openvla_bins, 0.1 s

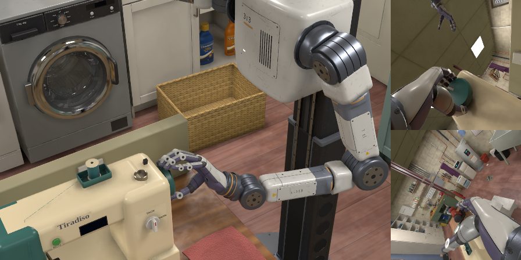R -236 -351 1361, -18 63 -75, -93 13 33, 96, tips 15 -12 123, 21 106 124, 4 106 125, -13 107 122, -28 104 102. L -65 119 1415, -86 33 -38, 25 94 24, 72, tips 15 -5 125, 21 -92 125, 4 -91 125, -12 -86 122, -27 -84 111. Camera 2030, -3 -80 -60

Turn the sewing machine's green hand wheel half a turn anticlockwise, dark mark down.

128 128 128 128 128 128 255 128 128 128 128 128 128 128 128 128 128 128 128 128 128 128 128 128 128 160 116 143 153 128 128 128 128 128 128 128 128 128 128 128 128 128 128 128
